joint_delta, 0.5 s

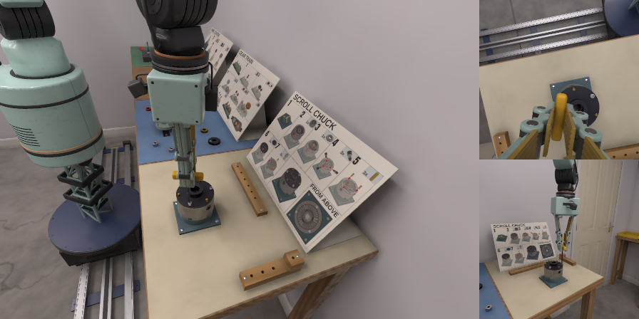R joints 113 40 98 0 41 -40, -288 -734 1055, 0 0 -100, 96 29 0, 14. Torso joints 220. Base. Camera -640 -920 1419, 77 15 -62, 27 -96 9

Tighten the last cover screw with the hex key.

R500500500501499019496 B500500500
